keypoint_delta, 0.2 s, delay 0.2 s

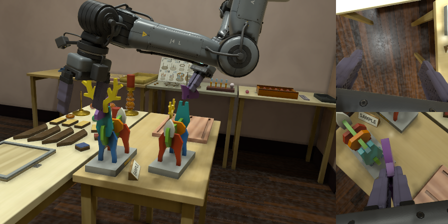R 108 189 1145, -48 83 -27, -60 -9 79, 11. L -200 168 651, -22 98 4, 54 8 84, 94. Base. Camera 452, 2 25 97, 100 -6 0

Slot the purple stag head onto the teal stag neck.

R463476469538499473539501443 L500500500 B500500500
